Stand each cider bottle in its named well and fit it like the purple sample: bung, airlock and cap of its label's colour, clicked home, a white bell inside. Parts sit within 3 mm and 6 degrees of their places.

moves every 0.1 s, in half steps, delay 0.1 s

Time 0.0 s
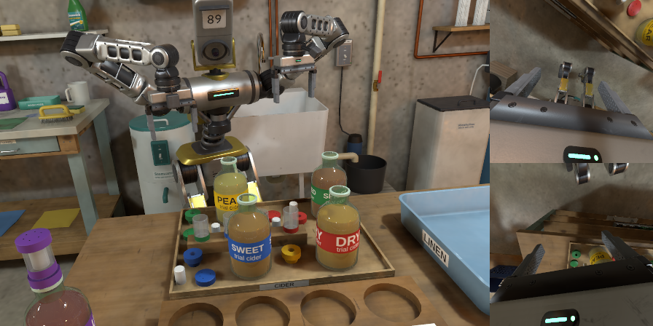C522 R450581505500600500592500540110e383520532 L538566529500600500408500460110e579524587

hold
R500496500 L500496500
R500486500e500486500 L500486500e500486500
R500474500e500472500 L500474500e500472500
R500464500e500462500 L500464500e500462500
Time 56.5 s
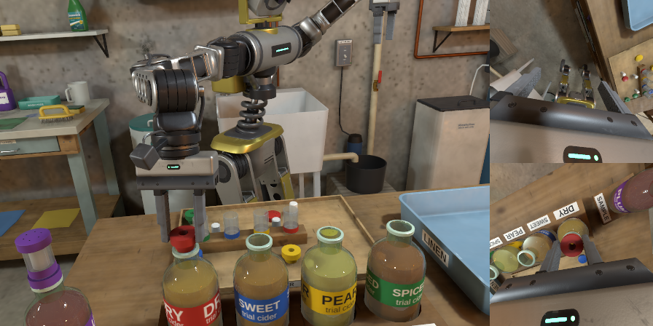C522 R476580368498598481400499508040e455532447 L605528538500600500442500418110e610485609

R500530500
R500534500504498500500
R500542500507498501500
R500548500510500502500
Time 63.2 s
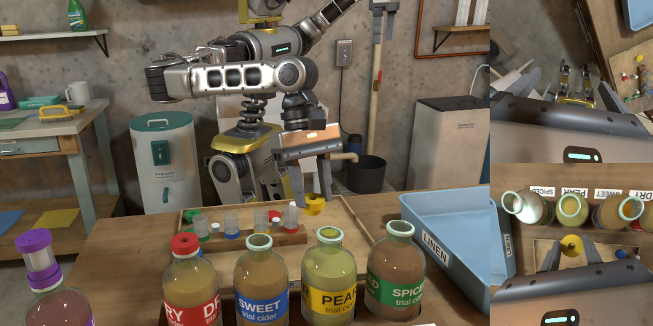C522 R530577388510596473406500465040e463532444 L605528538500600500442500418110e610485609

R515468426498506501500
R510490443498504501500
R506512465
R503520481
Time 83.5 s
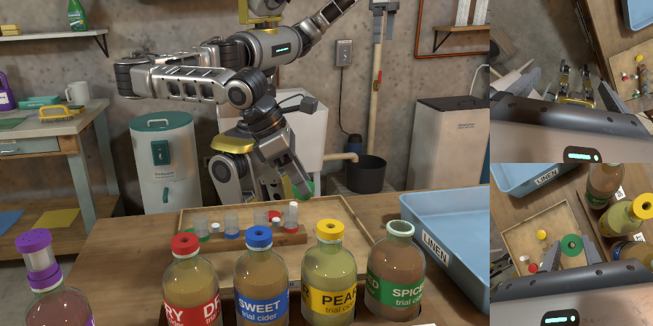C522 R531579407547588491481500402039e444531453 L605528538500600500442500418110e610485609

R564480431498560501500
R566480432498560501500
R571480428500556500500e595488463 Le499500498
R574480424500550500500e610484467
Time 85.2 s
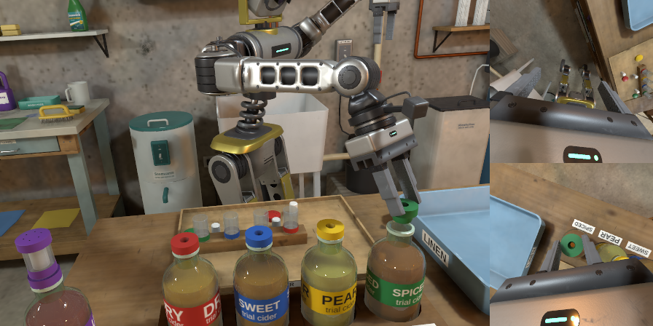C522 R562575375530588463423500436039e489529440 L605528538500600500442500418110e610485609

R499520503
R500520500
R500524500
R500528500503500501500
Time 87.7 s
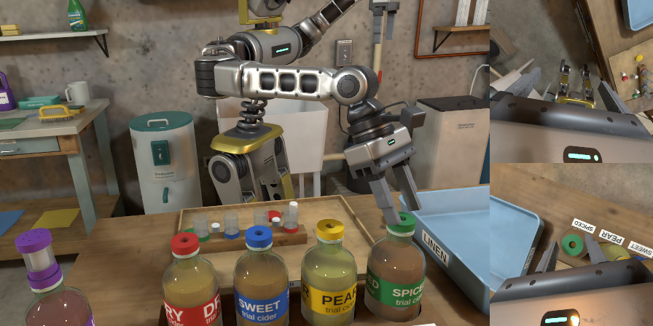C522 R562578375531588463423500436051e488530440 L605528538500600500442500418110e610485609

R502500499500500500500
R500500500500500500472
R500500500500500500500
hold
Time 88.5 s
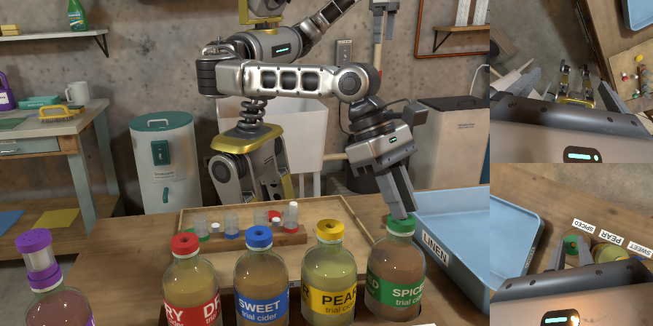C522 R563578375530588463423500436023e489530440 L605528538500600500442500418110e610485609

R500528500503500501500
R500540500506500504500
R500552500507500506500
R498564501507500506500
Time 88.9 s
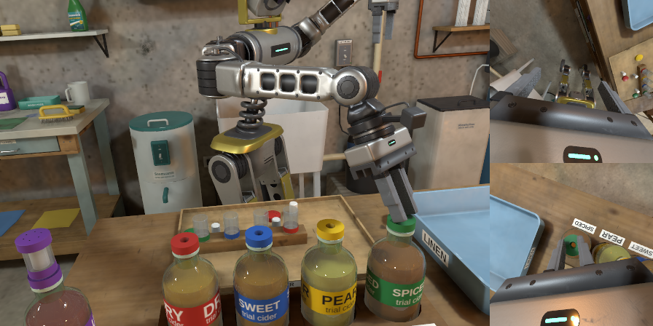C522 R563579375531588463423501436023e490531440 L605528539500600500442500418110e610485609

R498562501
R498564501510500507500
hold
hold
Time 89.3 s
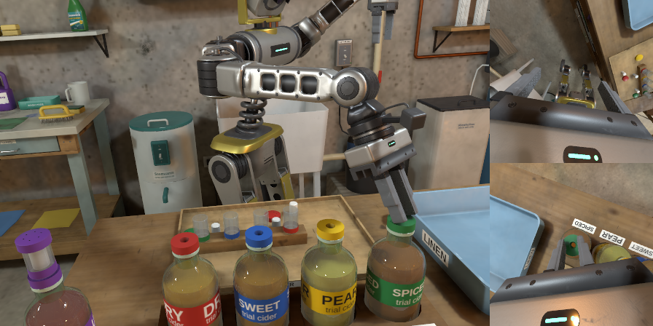C522 R563579375531588463423500436023e490531440 L605528539500600499442500418110e610485609

R500546500507500506500
R500530500503500503500
R500512500503500501500
R498496501502500499500
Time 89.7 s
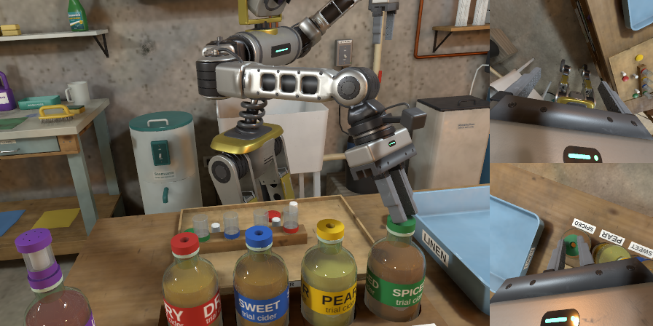C522 R563579375531588463423500436023e489531440 L605528538500600500442500418110e610485609

R498480505
R493466514500504500500
R481472537500510500500
R466492556503516501529
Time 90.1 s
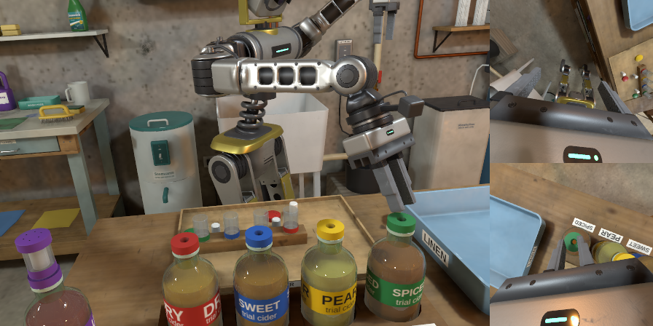C522 R561574378530588462422500438023e487529440 L605528538500600500442500418110e610485609

R451512574506530504500e441490506
R444526588509546505500
R443536595511554504500
R441542595511556504500
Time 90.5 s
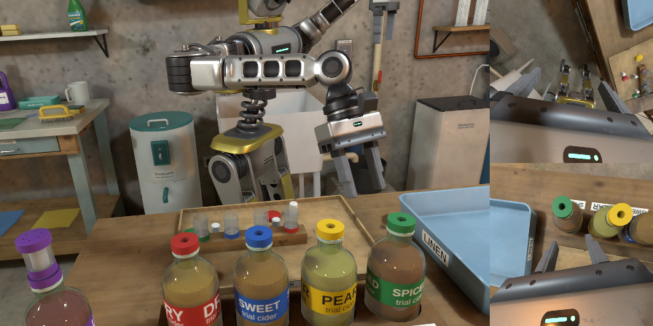C522 R550577395518590460408500461052e474528441 L605528538500600500442500418110e610485609

R439548596512556503500
R439550596512558501500
R441552595513558501500
R445554594513556501500
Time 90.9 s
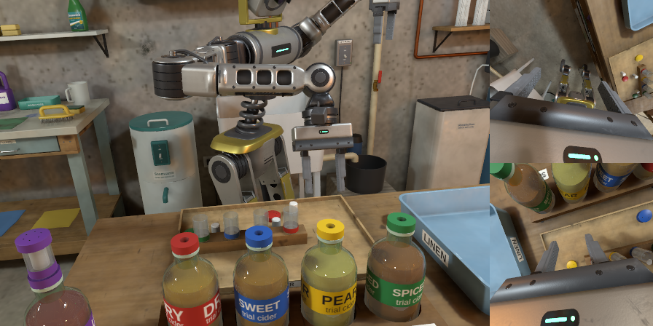C522 R537587416500593463400501503052e466530443 L605528538500600500442500418110e610485609

R451554587511546500500
R457550576508536499500
R468544557506522499500
R479538537503510501500
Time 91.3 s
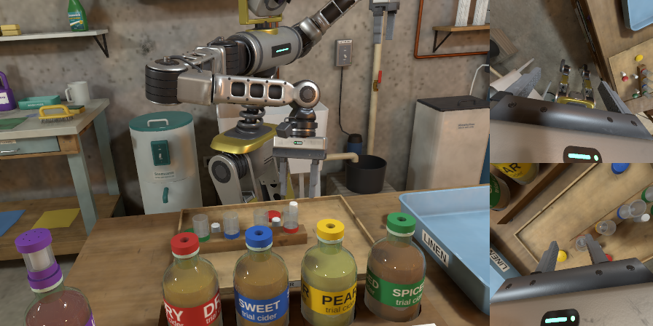C522 R527598434490595471406501534052e462533444 L605528538500600500442500418110e610485609

R489528520
R497520508
R500512500
R500506500
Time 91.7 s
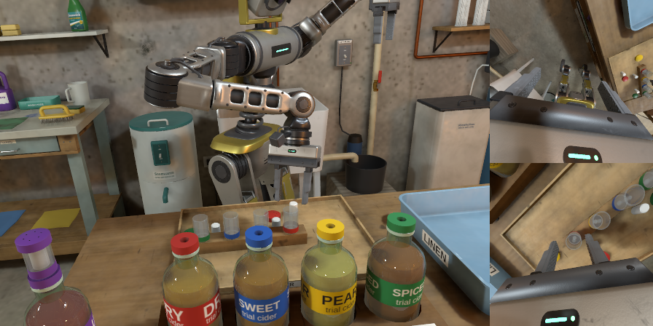C522 R525604437489595472407500537052e461534444 L605528538500600500442500418110e610485609

R500502500
hold
hold
R497518503
R496534506
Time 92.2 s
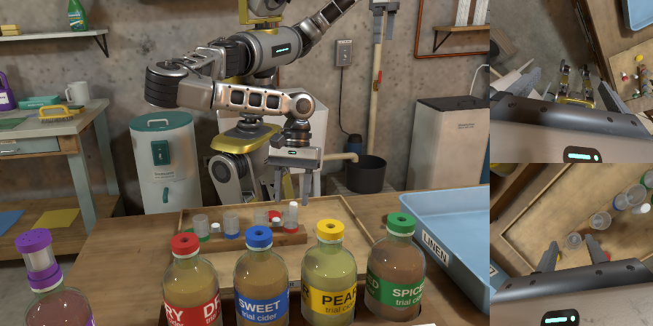C522 R525604437489595472407500536052e461534444 L605528538500600500442500418110e610485609

R497544503e509502496
R501548502
R502538499
R500526500
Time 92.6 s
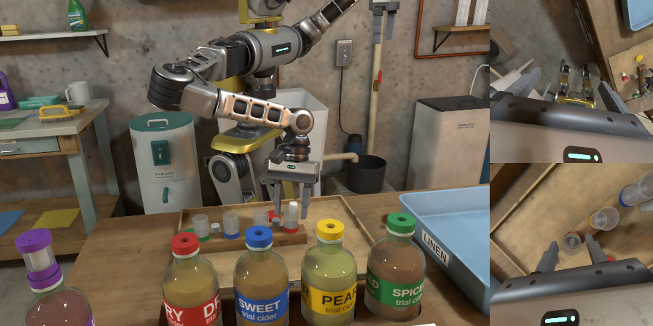C522 R524614438489595472407500536052e463536444 L605528538500600500442500418110e610485609

R500512500
R500506500
hold
hold
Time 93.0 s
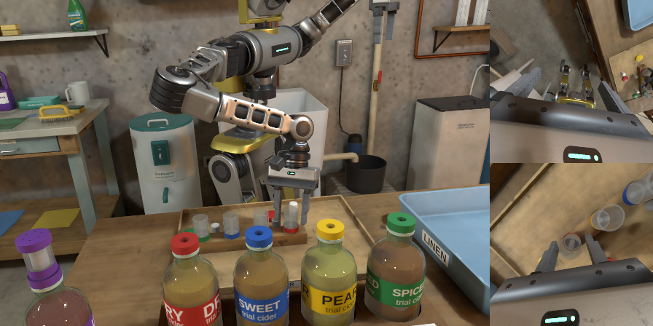C522 R524617438489595472407500536052e464537444 L605528538500600500442500418110e610485609

R500500500500500500468
hold
hold
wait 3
R500478500
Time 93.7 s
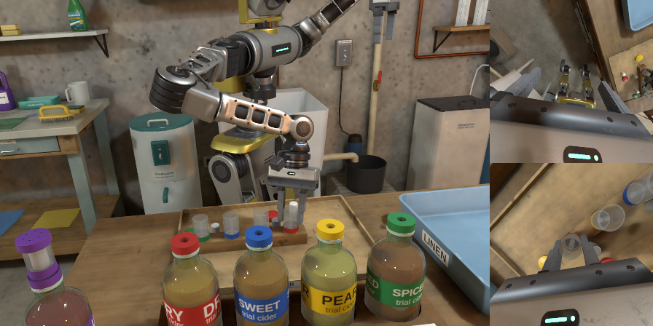C522 R524617438489595472407500536035e464537444 L605528538500600500442500418110e610485609

R499456498
R494440492
R485430480
R472428462500496500500
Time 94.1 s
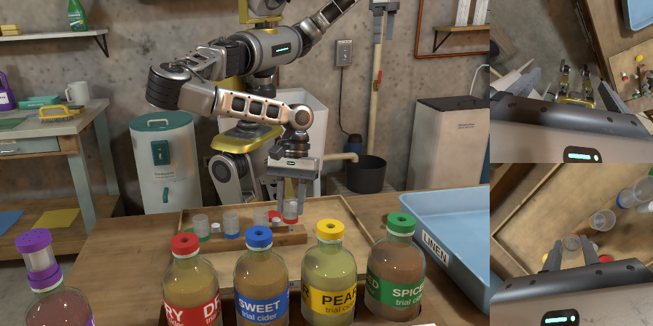C522 R524608437489595472407500536035e461535444 L605528538500600500442500418110e610485609

R460432443500494500500
R451438434500492500500
R450444430500490500500
R448448427500488500500
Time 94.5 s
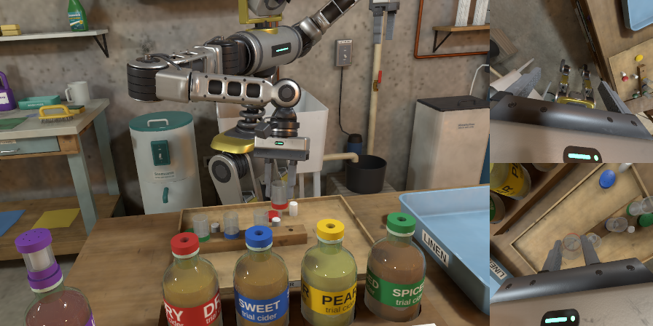C522 R516593426491596472405500532035e450532450 L605528538500600500442500418110e610485609

R447450425500488500500
R447452425498488501500
R447452425498488501500
R447454425500488500500
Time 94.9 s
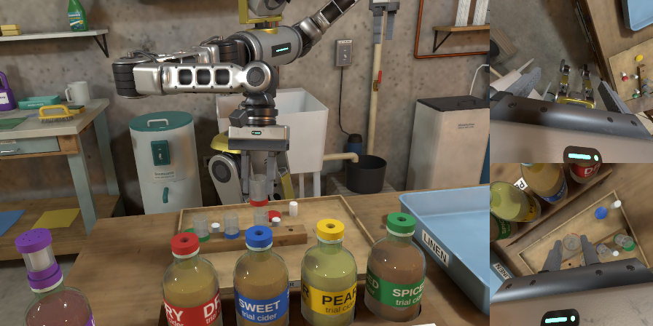C522 R504582409493596472403500524035e442531455 L605528538500600500442500418110e610485609

R447456423500488500500
R445458424498488501500
R447458423498488501500
R447460423498490501500
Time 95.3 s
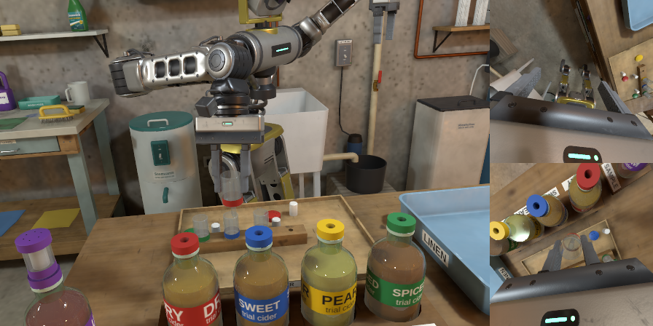C522 R493572392496596471401501515035e441530455 L605528538500600500442500418110e610485609

R447464423498490501500
R452470431498492501500
R459476441
R469488455499498503500
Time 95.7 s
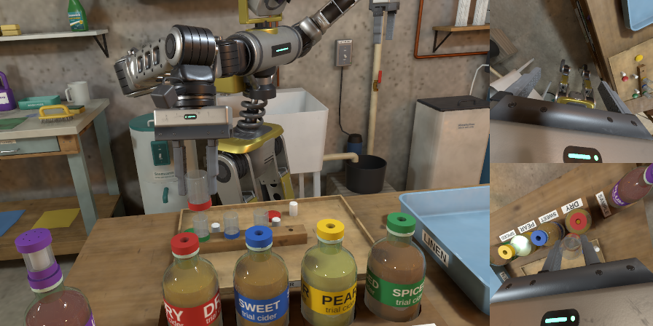C522 R481564376499596471400501508035e446530452 L605528538500600500442500418110e610485609

R480500469
R491508484
R498512495
hold
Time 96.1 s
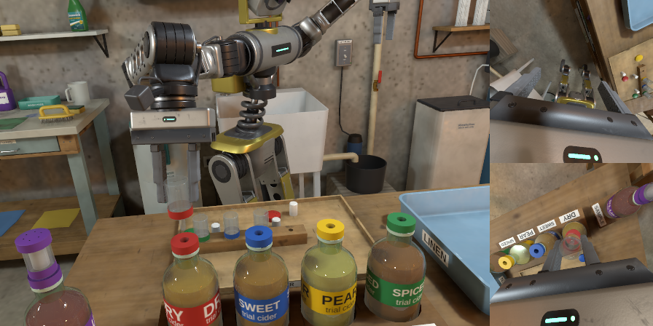C522 R476563369498596471400500507035e451529449 L605528538500600500442500418110e610485609

R500504500
hold
hold
hold
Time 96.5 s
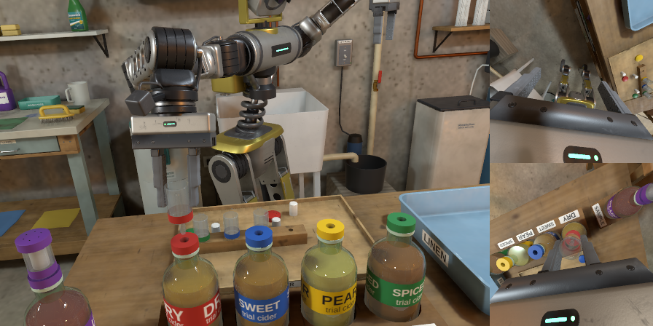C522 R476565368498596471400500507035e450529449 L605528538500600500442500418110e610485609

R501508502
R501516502
R500518500
R500520500
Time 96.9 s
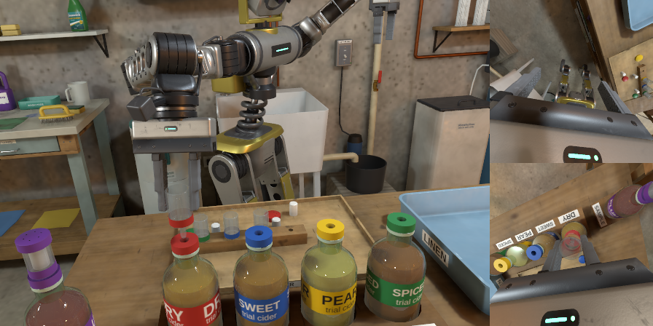C522 R476567369498596471400500507035e450529450 L605528538500600500442500418110e610485609

R500524500
R500530500
R500532500
R500532500502500499500
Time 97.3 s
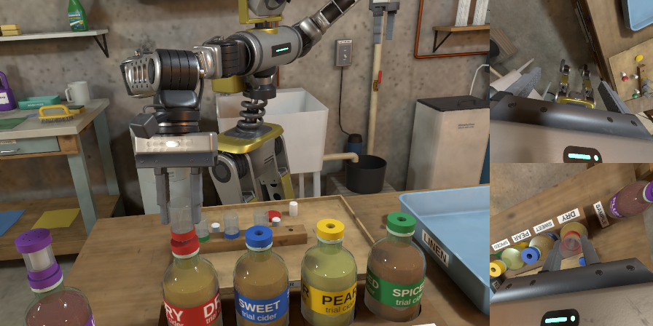C522 R476573369498596471400500507035e449530450 L605528538500600500442500418110e610485609

R500532500504500498500
R500544500506500499500
R500546500
hold
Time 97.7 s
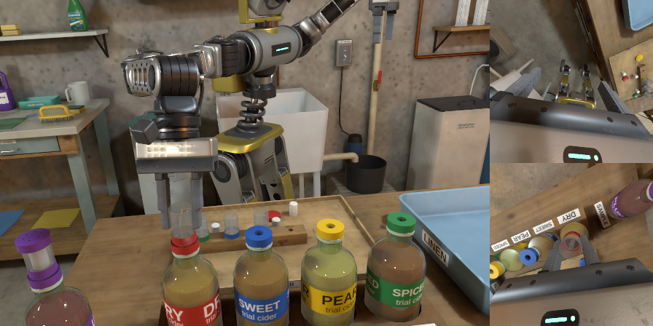C522 R476574369498595470400501507035e449530450 L605528539500600499442500418110e610485609

hold
R500534500
R500522500504500500500
R500510500502500499500
R498500501499500498516
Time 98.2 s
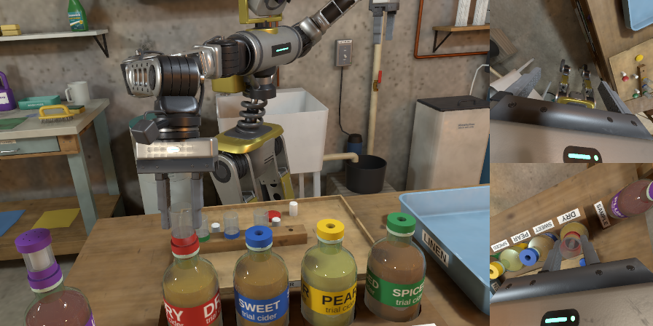C522 R476574369498595470400500507035e449530450 L605528538500600500442500418110e610485609

hold
R500496500
hold
R502496499
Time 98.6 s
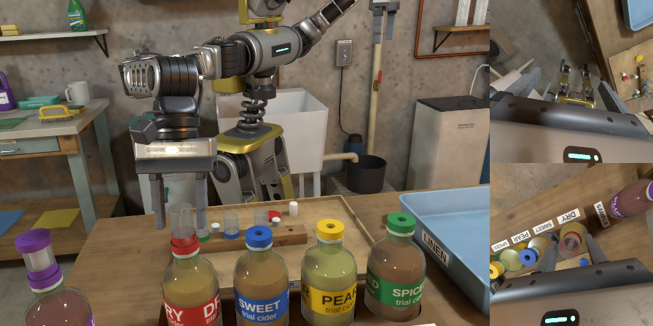C522 R476574369499595469400501507051e448530451 L605528538500600500442500418110e610485609

R502480499
R501462502
R502452510
R504452520
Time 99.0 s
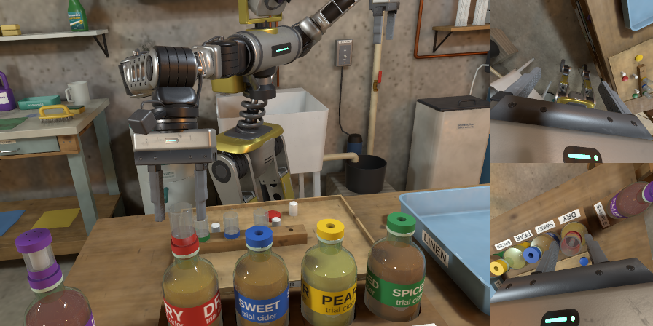C522 R476569369499595469400501507051e448530451 L605528538500600500442500418110e610485609

R509470542
R514492566501498502500
R516512582
R520526592502498499500e445504544
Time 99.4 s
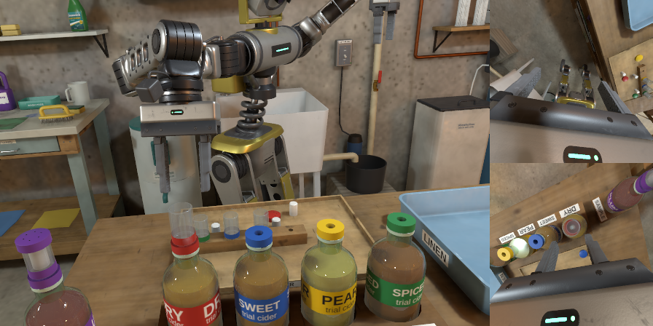C522 R478562378499595469400501507051e443529454 L605528538500600500442500418110e610485609

R522536595502496499500e448508545
R521540593502496499500
R520544592502496499500
R520548590502496499500
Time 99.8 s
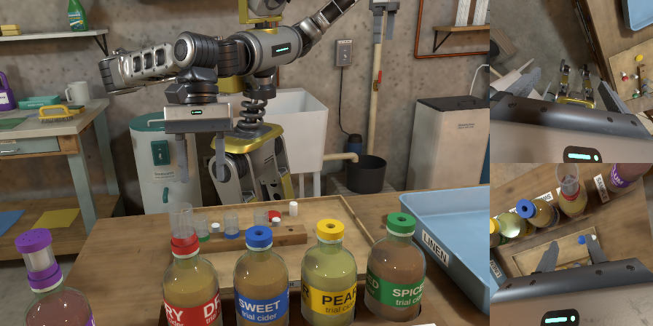C522 R482569398499595469400500504051e432530464 L605528538500600500442500418110e610485609

R519552588502496499500
R518556586502496499500e477502532
R518560582503496501500e481504526
R518562577503496501500
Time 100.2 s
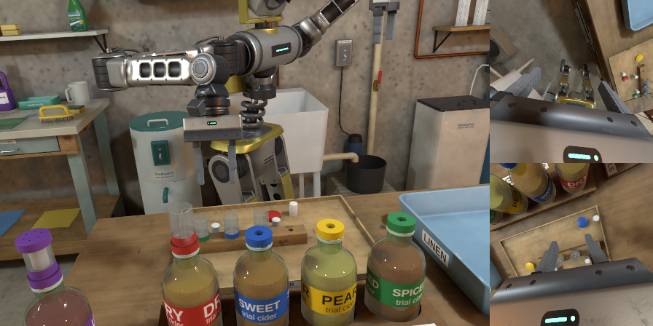C522 R486580418500595469400500501051e425530473 L605528538500600500442500418110e610485609

R514568568502496499500
R511568556
R508562538502498499500
R506552519
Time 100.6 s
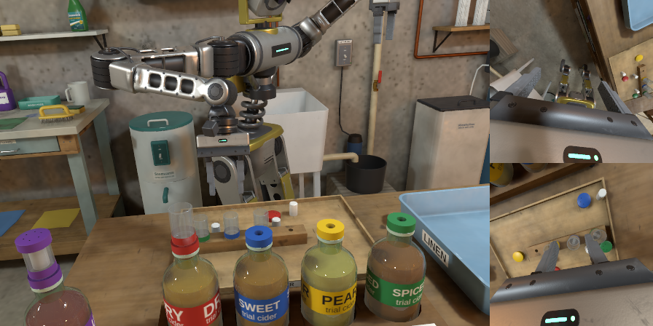C522 R489595433501595470400500499051e423529475 L605528538500600500442500418110e610485609

R503536507
R499522503
R499512498
hold
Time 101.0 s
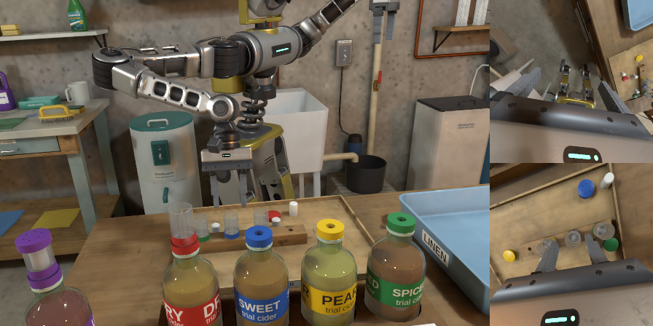C522 R490603435501596471400500498051e425528473 L605528538500600500442500418110e610485609

R500502500
hold
hold
hold
R498524501e504508494
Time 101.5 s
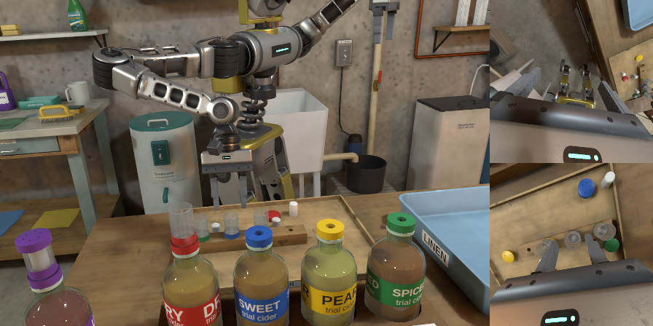C522 R490604435501596471400500498051e425528473 L605528538500600500442500418110e610485609

R498550501
R499556498
R500548500
R500528500
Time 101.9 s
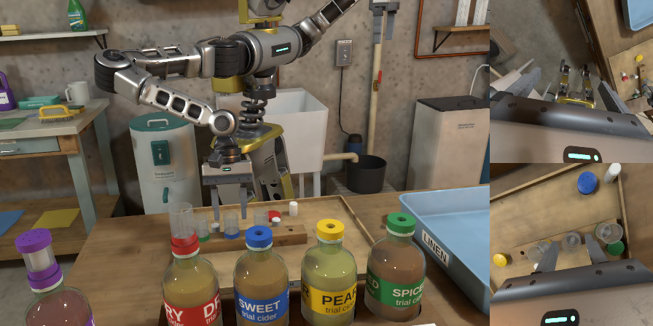C522 R490613435501596471400500498051e427529470 L605528538500600500442500418110e610485609

R500512500
R500504500
hold
hold
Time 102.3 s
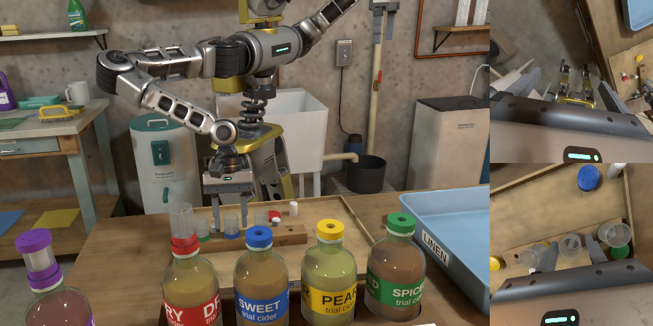C522 R490617435501596471400500498051e428529468 L605528538500600500442500418110e610485609

R500500500500500500469
hold
hold
hold
hold
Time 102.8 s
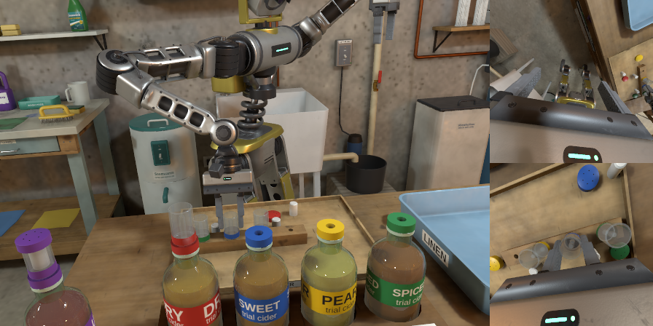C522 R490617435501596471400500498035e428529468 L605528538500600500442500418110e610485609

hold
R500480500
R502456499
R501436493
R505426481e486504519
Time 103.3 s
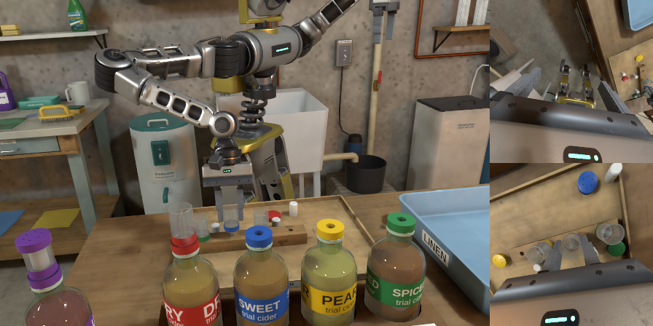C522 R490610435501596471400500498035e427529470 L605528538500600500442500418110e610485609

R508422459500498500500e497508503 Le498498501
R513424440e509508490
R515430430500496500500
R517432425498494501500
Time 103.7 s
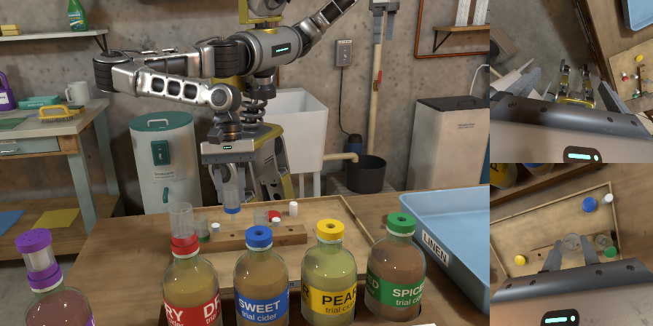C522 R492593425502596471400501497035e426530471 L605528538500600500442500418110e610485609

R517436423
R518438420500496500500
R518442420500496500500
R519444418498496501500
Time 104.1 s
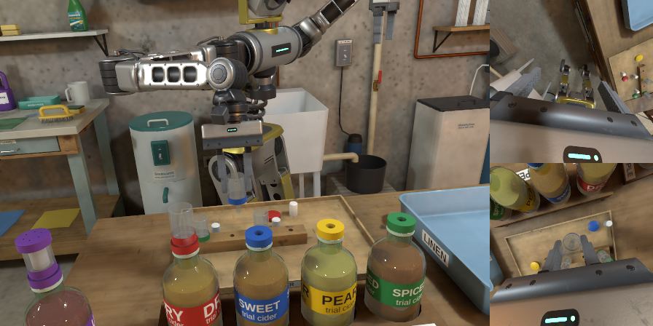C522 R496579407502596471400501493035e433530463 L605528538500600500442500418110e610485609

R518444416498496501500
R520446415498496501500
R519450413498496501500
R517456414498496501500
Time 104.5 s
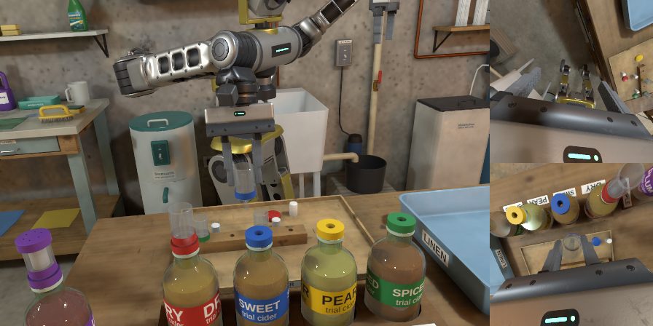C522 R501567389503596471401500490035e444530453 L605528538500600500442500418110e610485609

R517466423
R513480435498498501500
R508498453
R504514470
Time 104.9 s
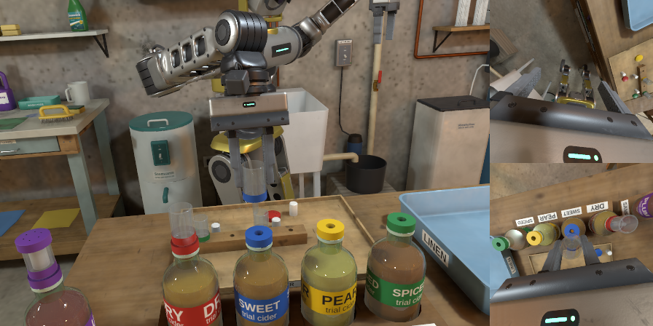C522 R504561373504596471401500487035e459529445 L605528538500600500442500418110e610485609

R503518486
R500514496
R500508500
hold
